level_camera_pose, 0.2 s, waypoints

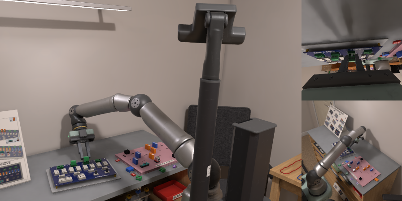R -271 572 1158, 32 71 -63, 89 0 45, 21. Base. Camera 625, 1 25 97, 100 -4 0
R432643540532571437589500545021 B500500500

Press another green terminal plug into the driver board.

R432644540531571437589500545000
